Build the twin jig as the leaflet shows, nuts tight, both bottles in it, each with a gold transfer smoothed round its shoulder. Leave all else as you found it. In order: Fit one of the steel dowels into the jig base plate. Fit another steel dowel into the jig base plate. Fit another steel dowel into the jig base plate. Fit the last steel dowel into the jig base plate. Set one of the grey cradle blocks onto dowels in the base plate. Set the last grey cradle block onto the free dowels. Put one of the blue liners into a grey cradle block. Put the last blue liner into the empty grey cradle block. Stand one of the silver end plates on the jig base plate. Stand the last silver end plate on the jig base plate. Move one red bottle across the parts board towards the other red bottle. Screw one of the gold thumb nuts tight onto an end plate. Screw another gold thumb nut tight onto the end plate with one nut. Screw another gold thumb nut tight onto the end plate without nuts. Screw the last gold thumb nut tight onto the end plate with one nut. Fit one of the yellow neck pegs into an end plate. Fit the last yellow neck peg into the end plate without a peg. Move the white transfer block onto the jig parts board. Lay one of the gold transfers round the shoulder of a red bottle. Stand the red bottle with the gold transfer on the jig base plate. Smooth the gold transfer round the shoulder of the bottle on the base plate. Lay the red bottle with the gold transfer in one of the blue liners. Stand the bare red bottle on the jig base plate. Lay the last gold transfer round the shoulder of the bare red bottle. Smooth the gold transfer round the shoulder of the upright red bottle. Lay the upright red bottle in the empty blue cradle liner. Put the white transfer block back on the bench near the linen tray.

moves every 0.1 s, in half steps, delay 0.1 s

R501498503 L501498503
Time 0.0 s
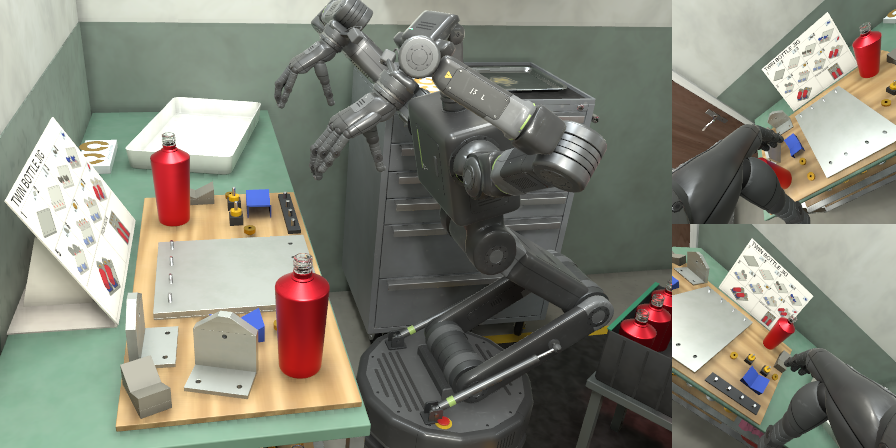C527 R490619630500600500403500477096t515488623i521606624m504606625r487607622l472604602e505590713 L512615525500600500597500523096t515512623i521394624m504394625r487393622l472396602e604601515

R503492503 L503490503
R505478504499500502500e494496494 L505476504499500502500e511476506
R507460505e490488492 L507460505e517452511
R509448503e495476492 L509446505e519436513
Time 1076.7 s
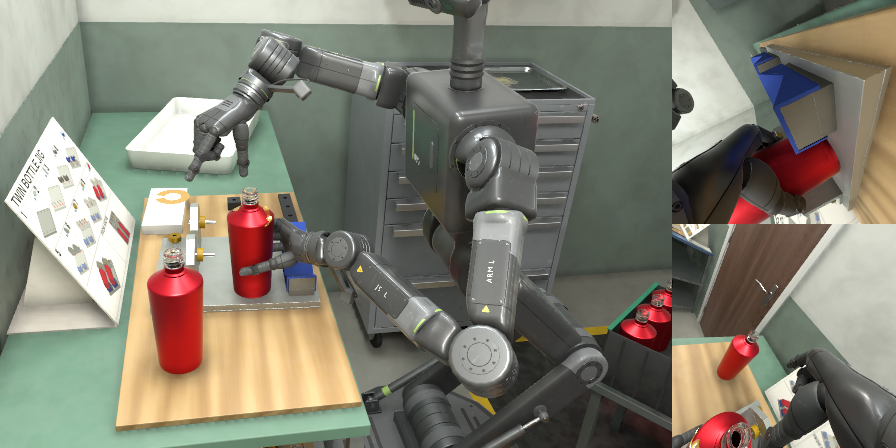C527 R458620522486598485436480426072t515487623i515606624m506544574r490540566l478539559e474592626 L467666530405530493507497400069t517496625i521410628m504414626r487410621l472397603e565662454

R552500479500470500500e499504491
R553500477498470499500e499504491 Lt499450491i499527500l500502501
R553500477498470499500e499504491
R550500480500470500500
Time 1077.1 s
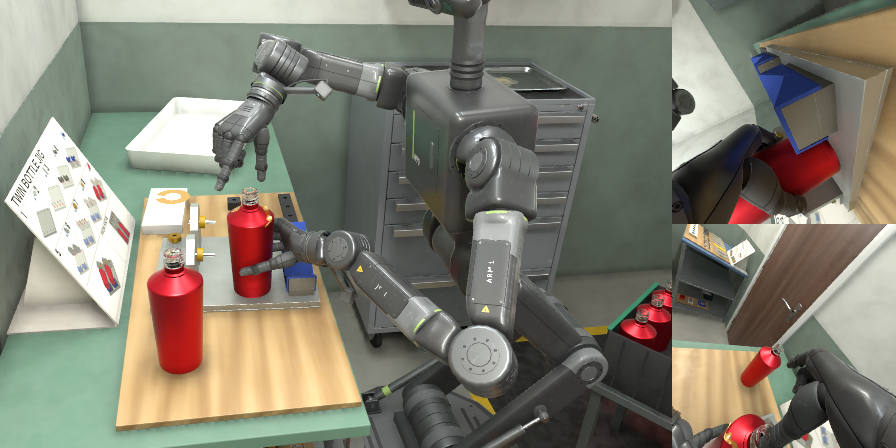C527 R469620517490598482454479414072t515487623i515606624m506544574r490540566l478539559e473593624 L467666530405530493507497400070t517497625i521409628m504414626r487410621l472399604e565662454

R543506482500476500500 Lt498450491i500524501l501502501
R532522488500484500500
R518538496500492500500
R511544500 Li499528500l500501500
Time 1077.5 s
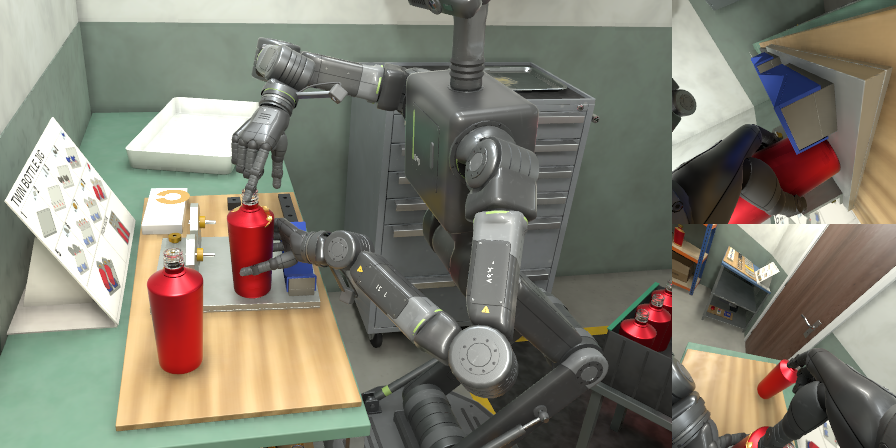C527 R477624513493598481468480408073t515487623i515606624m506544574r490540566l478539559e473596622 L467666530405530493507497400071t517497625i521407628m504414626r487410621l472399604e565662454

R506542502
R501536503
R499532502 Lt498450491i499523500
R499528502
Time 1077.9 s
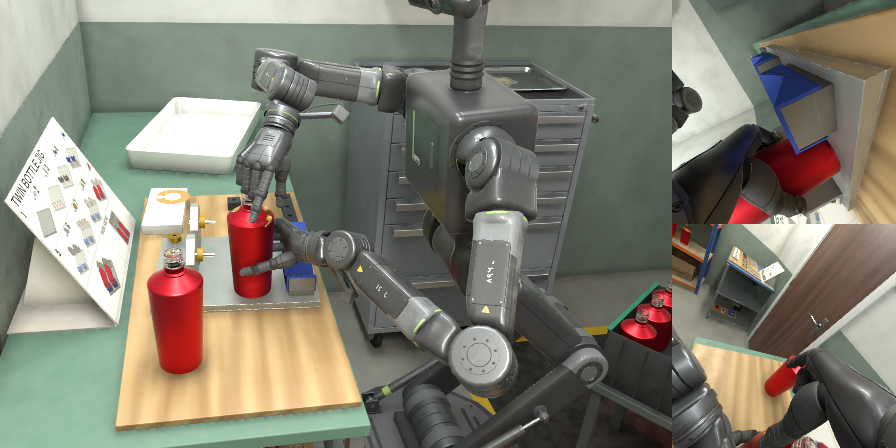C527 R477633513493598481468480407073t515487623i515606624m506544574r490540566l478539559e472601622 L467666530405530493507497400070t517497625i521410628m504414626r487410621l472399604e565662454

R499526502
R497526501
R496520499
R494504498
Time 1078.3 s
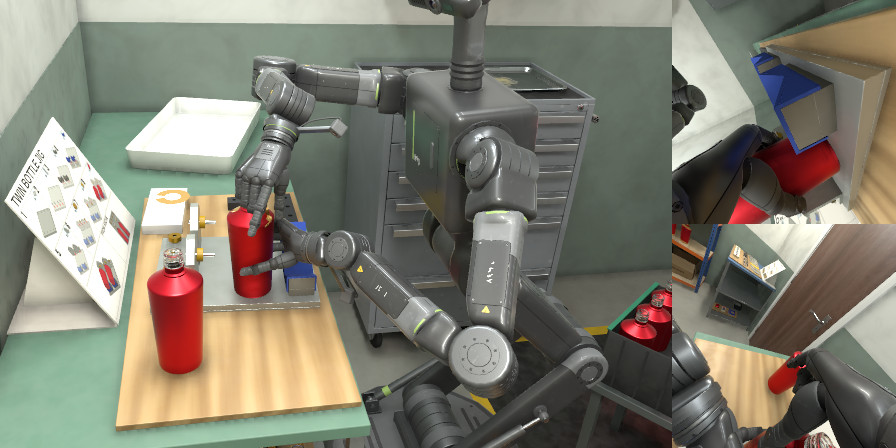C527 R477639513493598481468480407073t515487623i515606624m506544574r490540566l478539559e472605622 L467666530405530493507497400069t517497625i521410628m504414626r487410621l472399604e565662454

R492492497
R492488499
R490490498 Lt497450491l501501501
R489490500
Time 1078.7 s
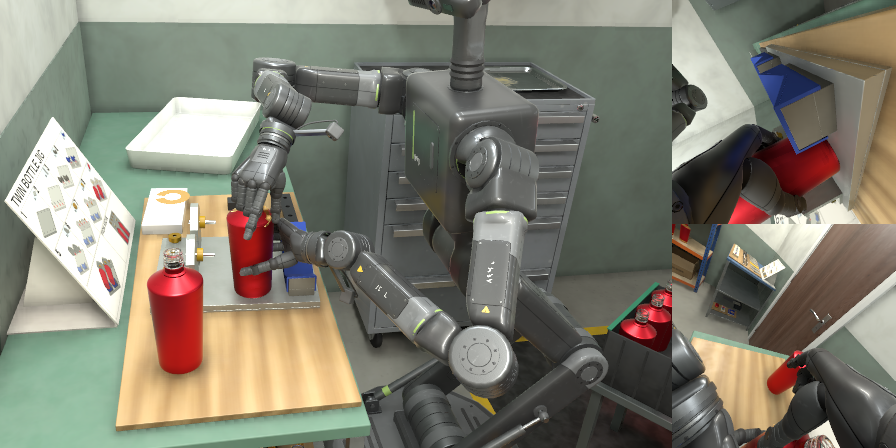C527 R475638512493598481468480407073t516487623i515606624m506544574r490540566l478539559e472604621 L467666530405530493507497400069t517497625i521410628m504414626r487410621l472399604e565662454

R489490500
R489490500t498501500e501490498 Lt498450491i500523501l500499499
R489492500t497502500e501492498
R491492501t497502500e501496498 Ll500497499
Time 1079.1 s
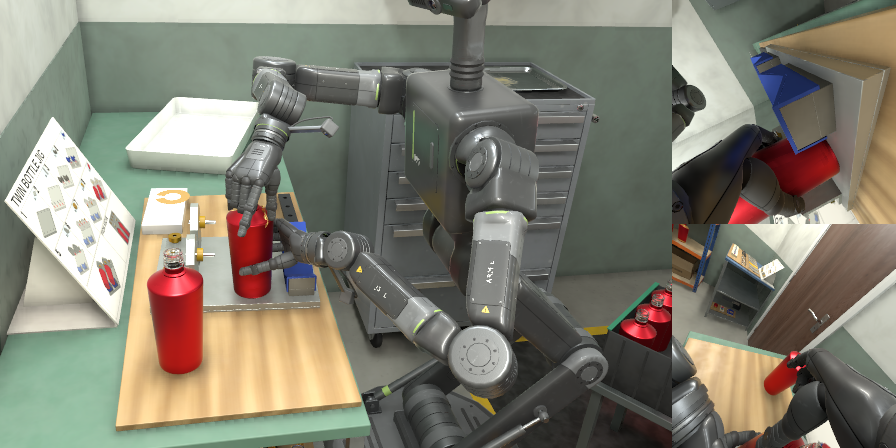C527 R472636511493598481468480408073t517487623i515606624m506544574r490540566l478539559e472603621 L467667530405530493507497400070t514496625i521408628m504413626r487410621l473398603e565663454

R490492503t497502500e501498504 Li499527500m501522495l499498499
R489492502t497501500
R490494503 Lt500450491i499525500m501521495
Rt496500500 Lt500450491i499522501l499502501
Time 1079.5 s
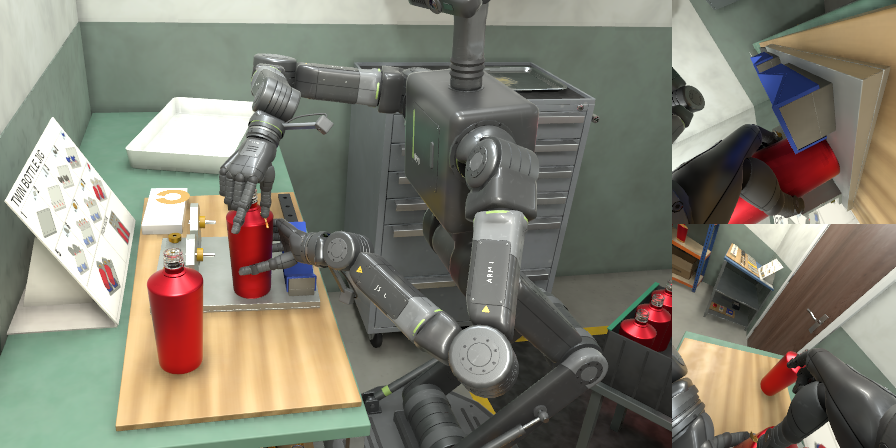C527 R470635511493598481468480408071t516489623i515606624m506544574r490540566l478539559e472602621 L467667530405530493507497400069t514496625i522410628m505413626r487410621l472395602e565662454

R499498502
Rt496500499
Lt500450491i498526500l500502501
Rt497501499
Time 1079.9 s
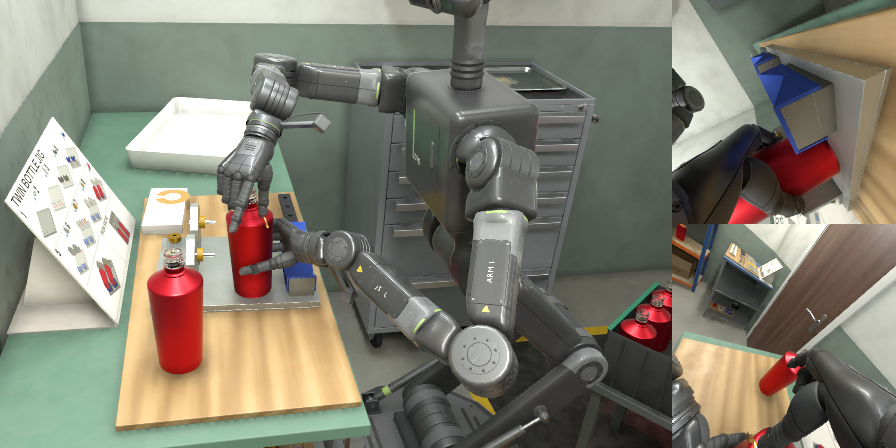C527 R470635511493598481468480408071t515489623i515606624m506544574r490540566l478539559e472602621 L467666530405530493507497400071t515496625i522407628m505413626r487410621l472397603e565662454

Rt495503500
Rt495504501 Lt500450491i499523501l500502501
hold
Rt495503500
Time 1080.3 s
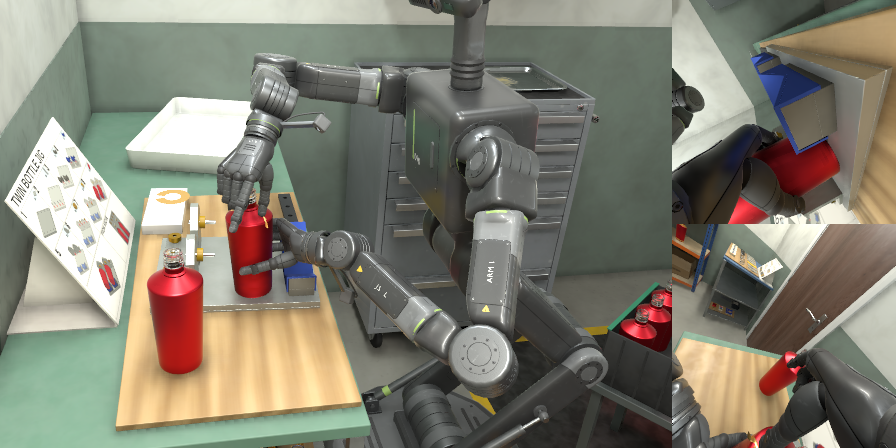C527 R470635511493598481468480408070t514490623i515606624m506544574r490540566l478539559e472602621 L467666530405530493507497400070t515496625i521408628m505413626r487410621l472398603e565662454

Lt500450491i499527500m500521495
Rt496502500
hold
Li500523501
Rt498502499
Rt499502499
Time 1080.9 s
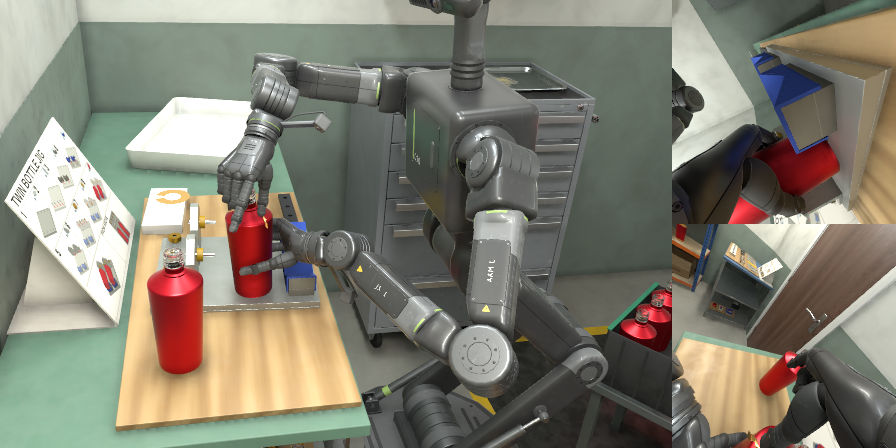C527 R470635511493598481468480407069t514491623i515606624m506544574r490540566l478539559e472602621 L467666530405530493507497400071t516496625i521408628m504414626r487410621l472398604e565662454

Rt498502500 Li499527500
Rt497500500
R501492503t497500500
R504482501 Li499523501
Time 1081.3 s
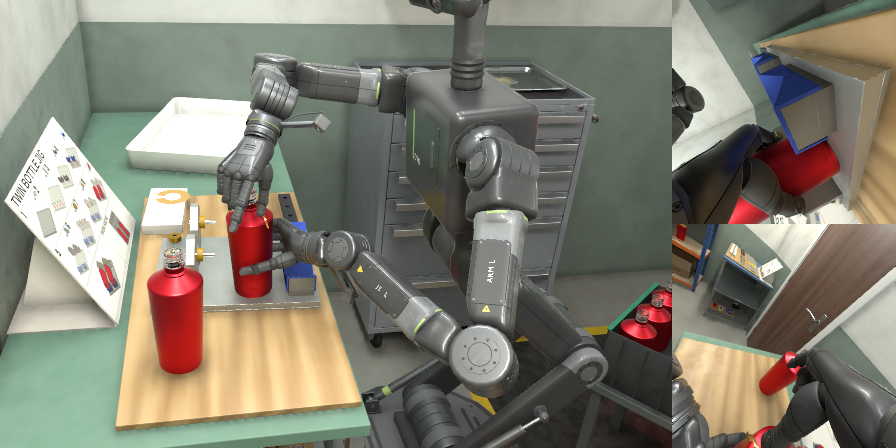C527 R470634511493598481468480407067t512493623i515606624m506544574r490540566l478539559e472602621 L467666530405530493507497400070t516496625i521410628m504414626r487410621l472398604e565662454

R504466499t501499500
R506452500t503496501
R506444500t503496500 Li500527500
R506442502t502497500
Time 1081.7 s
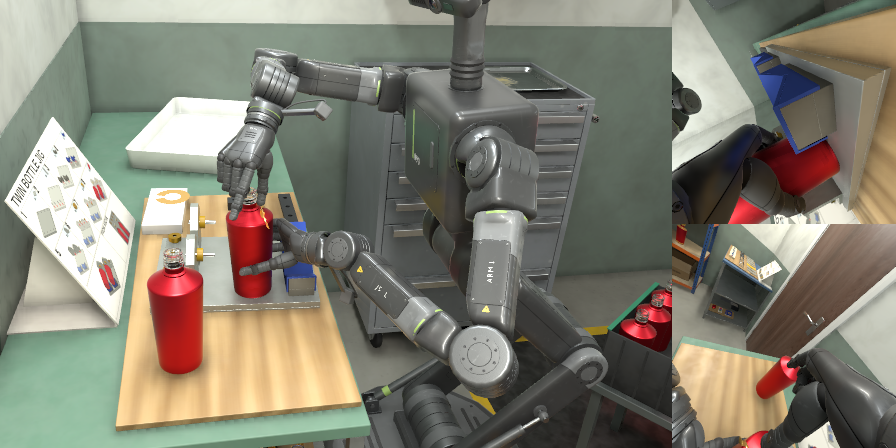C527 R470626510493598481468480407071t514489623i515606624m506544574r490540566l478539559e473598620 L467666530405530493507497400070t516496625i521408628m504414626r487410621l472398604e565662454

R492454510500508500500
R477474522500520500500t501499500 Li499523501
R466488530498528499500
R460496534498532499500e503480520
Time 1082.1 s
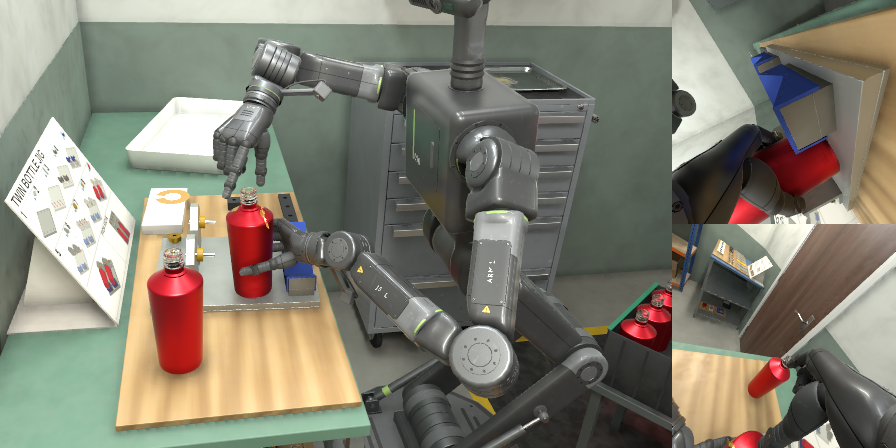C527 R466620514491598482457480412072t515488623i515606624m506544574r490540566l478539559e473594622 L467666530405530493507497400071t516496625i521407628m504414626r487410621l472398604e565662454

R457498536500534500500e503482520 Li499527500
R459496536501534503500
R460498534501534503500
R460498534500532500500 Li499523501l499500500
